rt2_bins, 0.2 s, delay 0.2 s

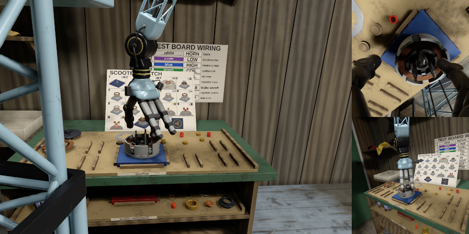R 558 -54 111, 1 0 -100, -56 -83 0, 100, tips 0 -65 176, 30 123 159, 0 59 178, -30 123 158. Camera -281 -303 405, 95 15 -28, 16 -99 4

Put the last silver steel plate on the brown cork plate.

0 142 133 127 128 128 147 135 128 132 128 128 128 128 128 123 121 128 128 128
